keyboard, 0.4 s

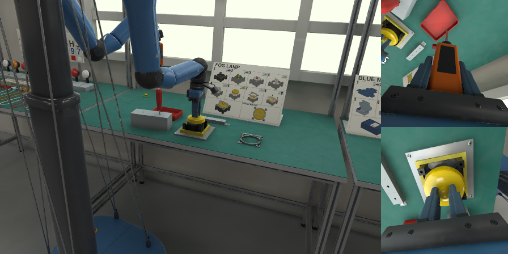R 41 475 1255, -1 100 0, -36 0 -93, 21. L -152 245 1475, 26 96 8, -27 -1 96, 46. Base. Camera 567, 1 40 92, 100 -3 0

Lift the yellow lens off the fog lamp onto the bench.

R> d48 r9 s55 x21 L> x10
